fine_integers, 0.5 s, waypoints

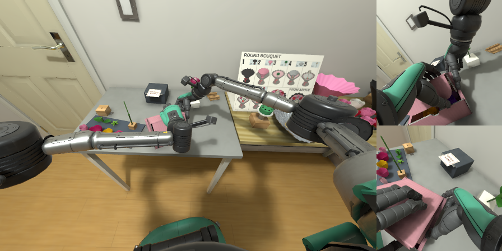R 586 -95 60, -36 34 -87, 90 38 -23, 68, tips 17 -11 123, 15 100 125, 7 43 74, -10 40 66, -21 39 60. L 525 -71 100, 48 -10 -87, -87 -20 -45, 73, tips 15 1 125, 21 -85 126, 4 -89 125, -12 -87 122, -28 -89 109. Base. Camera 146 -20 489, 64 -18 -75, -23 -97 3
58586,-9499,5995,-15136,-21490,-942,6798,1745,-1133,12254,1522,9982,12516,664,4348,7402,-958,4003,6570,-2145,3905,5963,52531,-7099,10049,-21685,18192,-6504,7275,1485,73,12546,2110,-8544,12600,403,-8860,12550,-1208,-8749,12202,-2766,-8921,10876,0,0,0

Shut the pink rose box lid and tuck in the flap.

58429,-9514,5269,-15119,-21575,-984,5265,1017,-378,12376,1586,8801,12824,665,4350,7414,-964,4016,6544,-2112,3913,5918,53214,-6883,9144,-23227,18956,-5178,5320,1546,-1139,12581,2027,-8116,12584,406,-8462,12535,-1210,-8693,12201,-2766,-8721,10875,51,-27,-1
